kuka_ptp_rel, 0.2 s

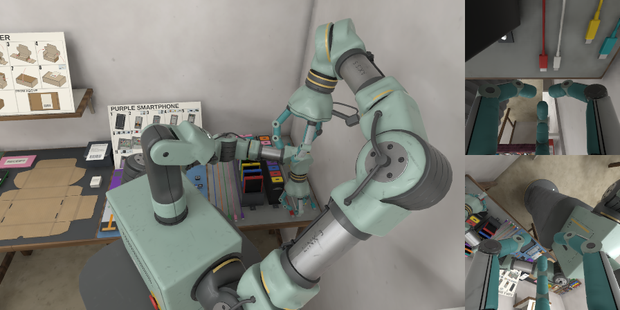R joints 149 16 -107 84 -68 131 25, 317 -50 564, -26 3 -97, -96 10 26, 43, tips 0 -30 146, 26 14 147, -26 14 147. L joints 69 18 -77 70 -129 101 17, 551 61 53, -12 -21 -97, 99 -3 -12, 22, tips 0 19 133, 16 -9 132, -16 -9 132. Torso joints 422. Base. Camera -118 -382 1002, 47 59 -66, 80 -61 2

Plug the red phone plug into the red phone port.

L: PTP_REL {A1 -2.27, A2 -1.15, A3 -0.24, A4 -1.63, A5 -0.69, A6 -2.47, A7 0.39}
L: GRIP(21.7)
